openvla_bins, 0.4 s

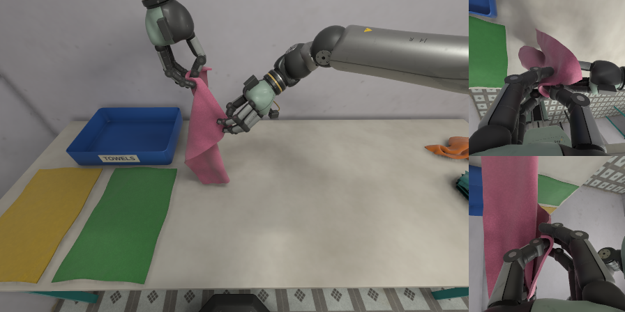R -22 -84 514, -76 60 24, 37 70 -61, 0, tips 0 -3 142, 23 -3 142, 0 13 147, -23 0 142. L -102 -184 455, 22 64 74, 97 -22 -10, 0, tips 0 2 141, 23 2 142, 0 -15 149, -23 1 143. Base. Head 0 48. Camera 663, 0 -67 -75

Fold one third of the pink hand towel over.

147 117 127 140 151 125 0 128 128 128 128 128 128 128 128 128 128 128 128 131 124 132 129 100 90 0 128 128 128 128 128 128 128 128 128 128 128 128 128 128 128 128 128
